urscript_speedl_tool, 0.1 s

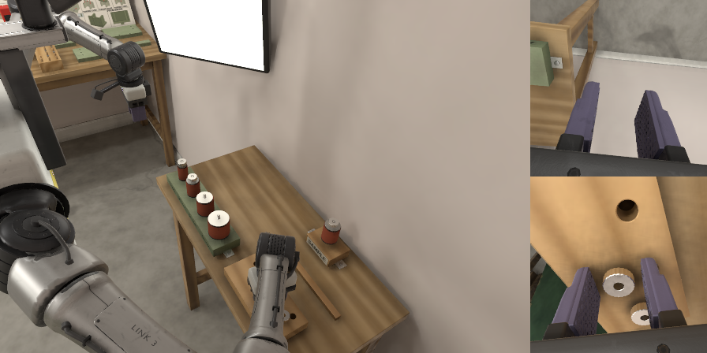R 56 797 458, -1 100 0, 94 0 33, 40. L -346 654 973, 0 100 0, -46 0 89, 35. Base. Camera 842, 4 67 74, 100 -6 0

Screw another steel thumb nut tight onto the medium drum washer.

speedl(in_tool([0.000, 0.000, 0.000, 0.00, 0.00, 0.00]), a=5) # right
rq_move(146) # right
speedl(in_tool([0.000, 0.000, 0.000, 0.00, 0.00, 0.00]), a=5) # left
rq_move(159) # left
set_base([0.000, 0.000, 0.00])
